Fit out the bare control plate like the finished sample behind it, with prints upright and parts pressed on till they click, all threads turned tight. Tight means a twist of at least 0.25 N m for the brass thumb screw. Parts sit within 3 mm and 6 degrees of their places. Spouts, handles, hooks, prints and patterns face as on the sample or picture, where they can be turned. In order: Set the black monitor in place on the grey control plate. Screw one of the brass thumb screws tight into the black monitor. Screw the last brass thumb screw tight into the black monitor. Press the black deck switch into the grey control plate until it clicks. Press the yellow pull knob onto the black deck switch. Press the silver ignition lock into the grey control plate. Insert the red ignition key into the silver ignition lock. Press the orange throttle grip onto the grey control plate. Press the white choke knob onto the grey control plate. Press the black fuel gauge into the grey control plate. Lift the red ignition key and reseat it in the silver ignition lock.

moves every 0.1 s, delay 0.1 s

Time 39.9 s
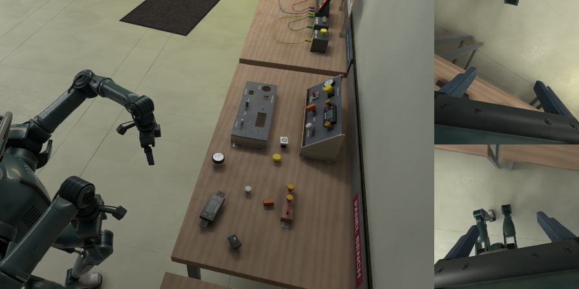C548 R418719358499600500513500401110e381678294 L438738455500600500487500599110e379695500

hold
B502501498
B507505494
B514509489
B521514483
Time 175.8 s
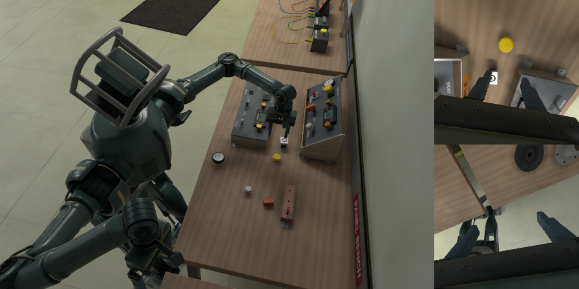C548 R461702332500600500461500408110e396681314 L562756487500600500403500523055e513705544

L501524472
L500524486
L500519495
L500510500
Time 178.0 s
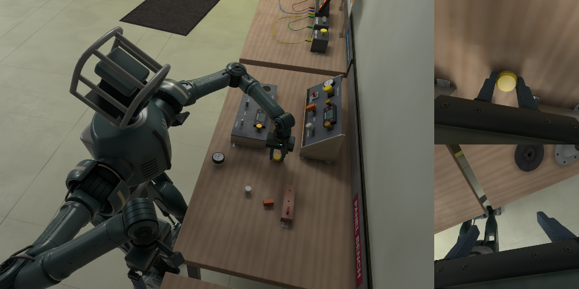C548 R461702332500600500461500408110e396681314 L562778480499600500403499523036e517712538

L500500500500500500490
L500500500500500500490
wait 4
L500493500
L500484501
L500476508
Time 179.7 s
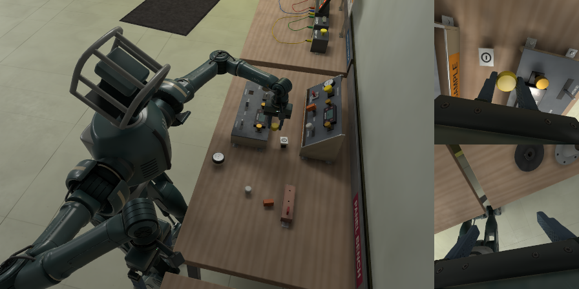C548 R461702332500600500461500408110e396681314 L561759514500600500403500523035e499707556

L498488550
L498488550
L498488550
L498487550
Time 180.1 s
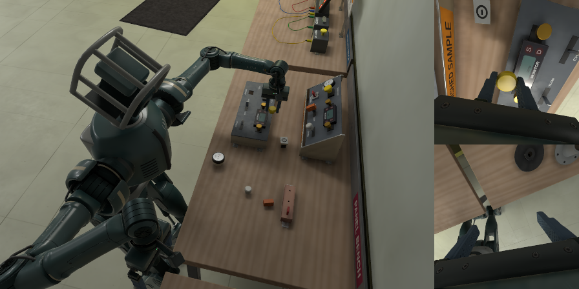C548 R461702332500600500461500408110e396681314 L560753536500600499403500523035e490706561

L498488550
L498490550
L499493549
L499500543
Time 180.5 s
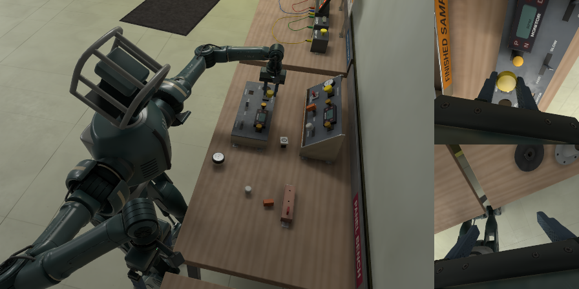C548 R461702332500600500461500408110e396681314 L559749558500600499403500523035e485706563

L498508535
L499514521
L500515508
L500510500
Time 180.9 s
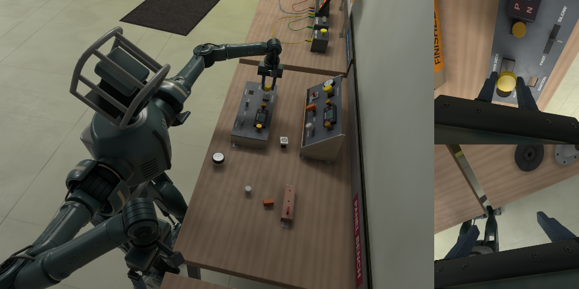C548 R461702332500600500461500408110e396681314 L558754568500600500403500523035e484706563

hold
hold
hold
L500502500
L499504500
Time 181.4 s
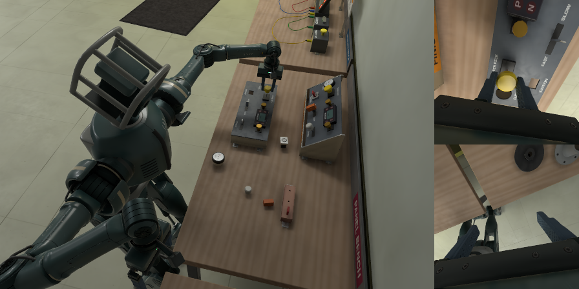C548 R461702332500600500461500408110e396681314 L558755568500600500403500523035e484706564

L499506500
L500506500
L500507500
L500506500
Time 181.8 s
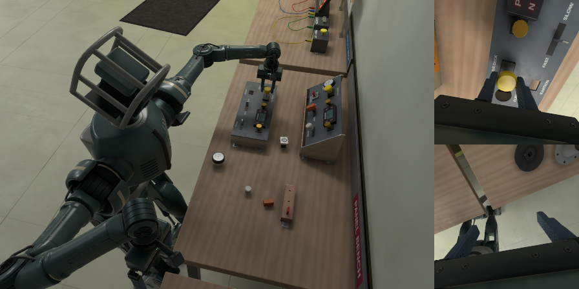C548 R461702332500600500461500408110e396681314 L558757568500600500403500523035e484706564

L500504500
hold
hold
hold
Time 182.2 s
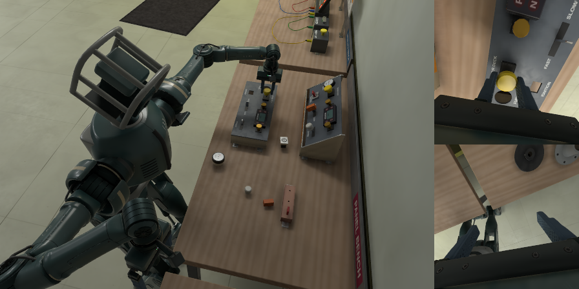C548 R461702332500600500461500408110e396681314 L558759568500600500403500523035e484706564

L500502500
L500504500
L500506500
L500508500
L500508500
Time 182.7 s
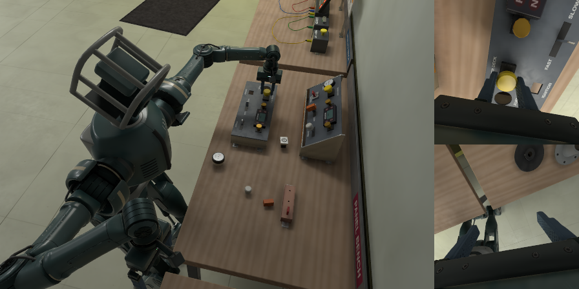C548 R461702332500600500461500408110e396681314 L558760568500600500403500523035e484706564

L500512500
L500515500
L500517500
L500517500
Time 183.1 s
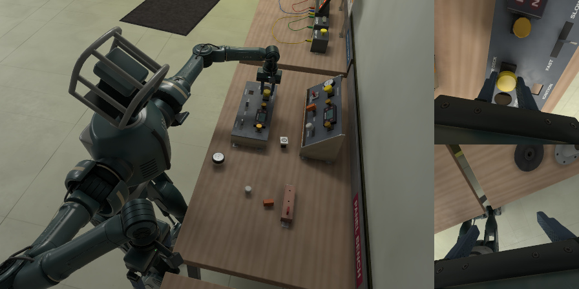C548 R460702331500600500461500408110e396681314 L558761568501600500403501522036e484705564

L500516500
L500515500
hold
L500513500
L500509500
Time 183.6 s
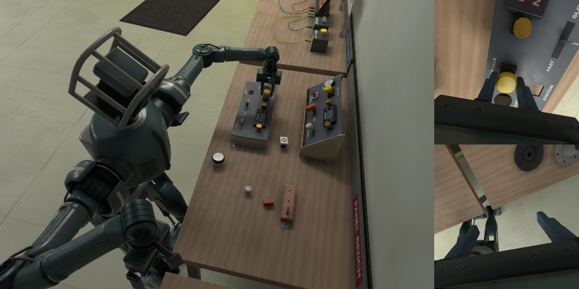C548 R460702331500600500461500408110e396681314 L558761568501600500403501522035e484706564

L500504500
L500500500
L500498500
L500497500
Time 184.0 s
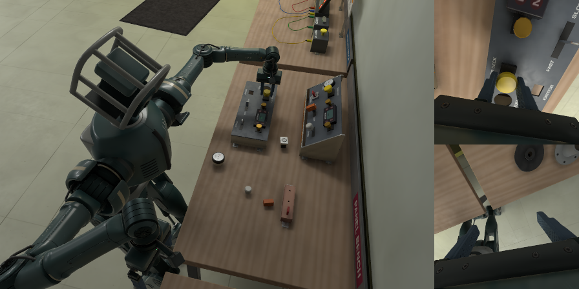C548 R461702332500600500461500408110e396681314 L558761568501600500403501522035e483706564

hold
hold
L500500500500500500500
hold
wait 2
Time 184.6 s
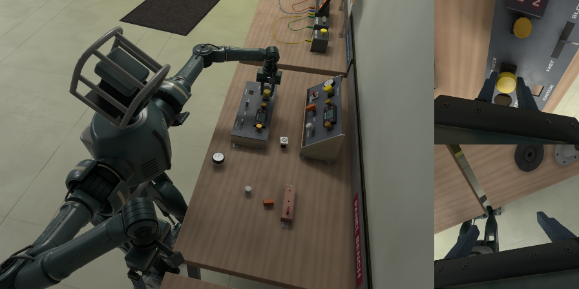C548 R461702332500600500461500408110e396681314 L558761568501600500403501522035e483705564

L500500500500500500512
hold
hold
hold
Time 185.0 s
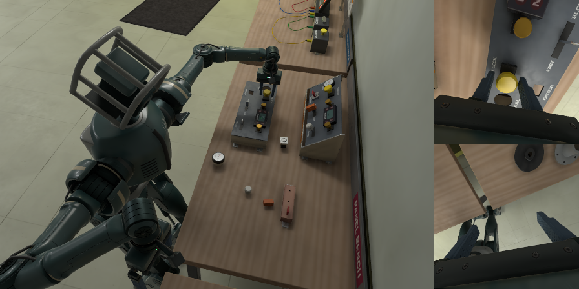C548 R461702332500600500461500408110e396681314 L558761568501600500403501522047e483705564

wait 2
L500491500500501501500
L500482499500501501503
L501473497
L502471491500498500500
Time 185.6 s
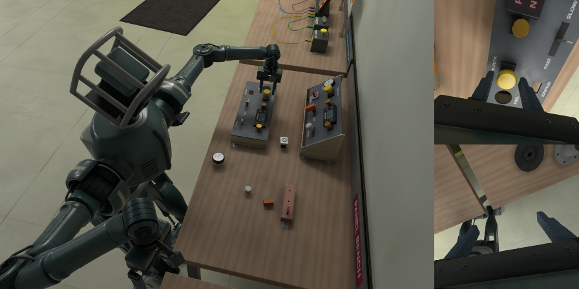C548 R461702332500600500461500408110e396681314 L558756568500600500403500523050e484705564

L506481475500497500500
L509496459500497500500
L510506451500497501500
L510511450500497501500
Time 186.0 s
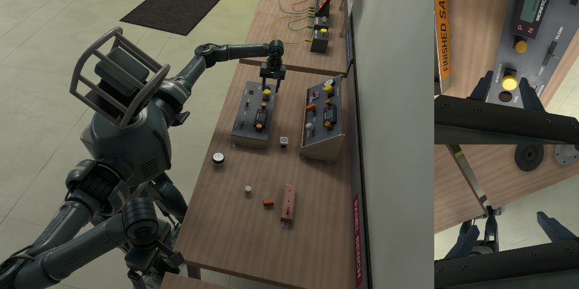C548 R461702332500600500461500408110e396681314 L561750555500600500402500519050e488706562

L510513451500497500500
L509514451500496500500
L509514451500496500500
L510514451500497500500
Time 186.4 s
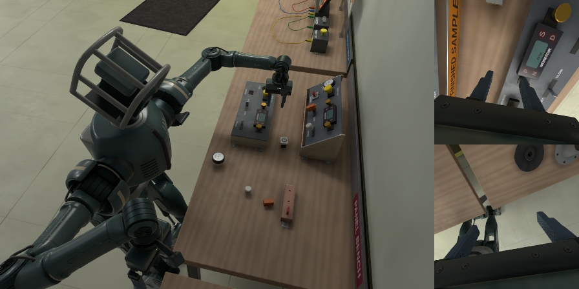C548 R461702332500600500461500408110e396681314 L565755533499600500401499514050e497707557

L510513451499497500500
L510513452499497500500
L509512456500497500500e522504482
L508510463500497500500e519501483
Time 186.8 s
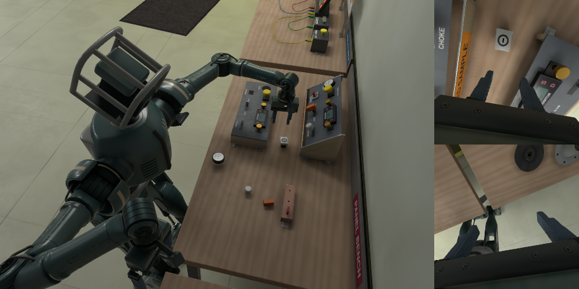C548 R461702332500600500461500408110e396681314 L570761512499600500400499510050e507710549

L506507472
L504505482
L501503491
hold
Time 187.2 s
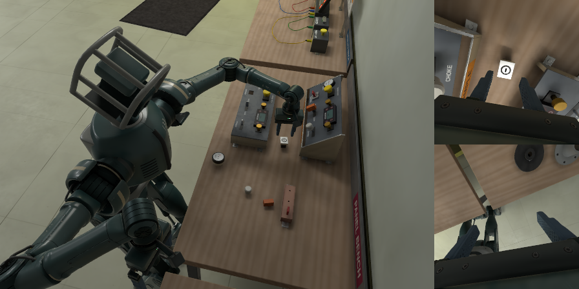C548 R461702332500600500461500408110e396681314 L572764502499600500400499507050e512710545

L500500500
hold
hold
L500505501500499500500
L500511502
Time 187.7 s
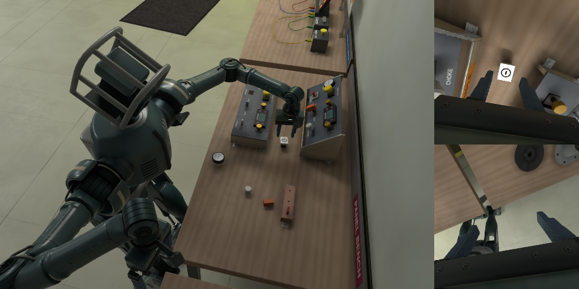C548 R461702332500600500461500408110e396681314 L572764501499600500400499507050e512710545

L501516502500499499500
L501517501
L500515501
L500511500
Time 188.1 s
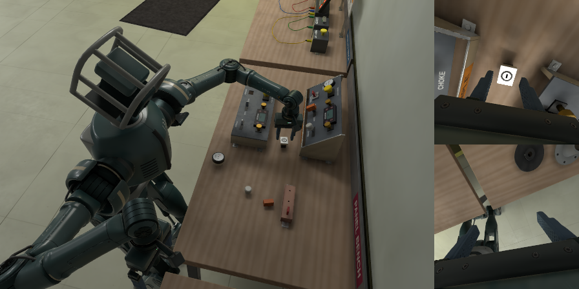C548 R461702332500600500461500408110e396681314 L572771502500600500400500506050e511712545

L500506500
hold
hold
L500500500500500500460
L500500500500500500460
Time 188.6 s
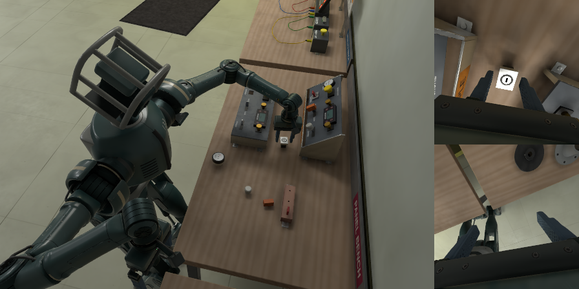C548 R461702332500600500461500408110e396681314 L572773502500600500400500506050e511712545

L500500500500500500460
L500500500500500500460
hold
hold
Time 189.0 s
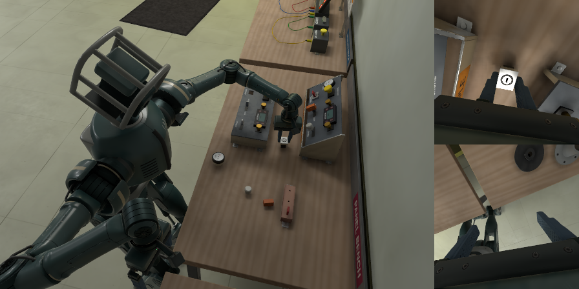C548 R461702332500600500461500408110e396681314 L572773502500600500400500506032e511713545

hold
hold
L500492500
L500483500
L500471500500501500500
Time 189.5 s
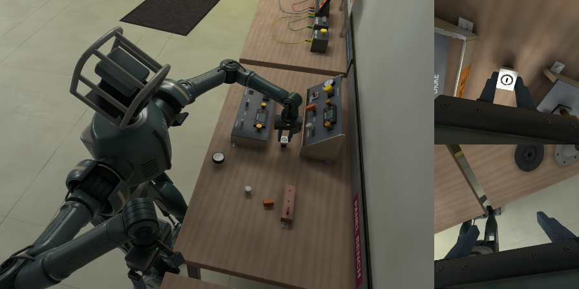C548 R461702332500600500461500408110e396681314 L572770502500600500400500506031e511712545

L499463502500502500500
L495458512500502500500
L490461525500502500500
L485471537500502500500
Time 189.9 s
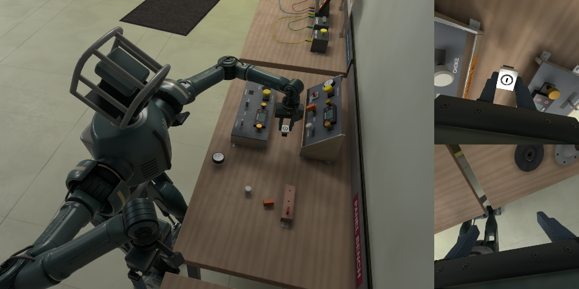C548 R461702332500600500461500408110e396681314 L570753508500600500400500509031e508708549

L481483545500503500500
L480491549500503500500
L480495549500503501500
L480496549500502501500
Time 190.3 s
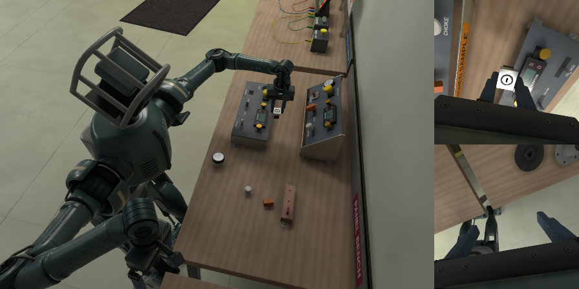C548 R461702332500600500461500408110e396681314 L562748528500600500401500513031e494706559

L480496549501502500500
L480496550501503500500
L480496549500503500500e471499512
L480496550500502500500e472502510
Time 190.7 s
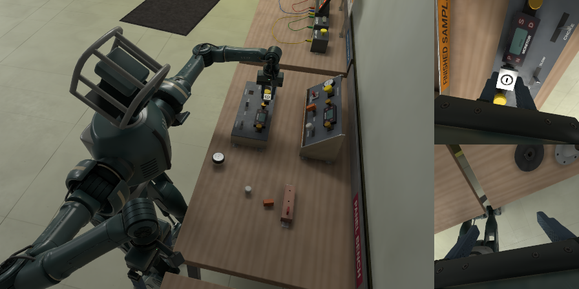C548 R461702332500600500461500408110e396681314 L553746550500600500401500517031e481705565

L480497549500502500500
L479500549500502500500
L480504547501503500500
L484513539
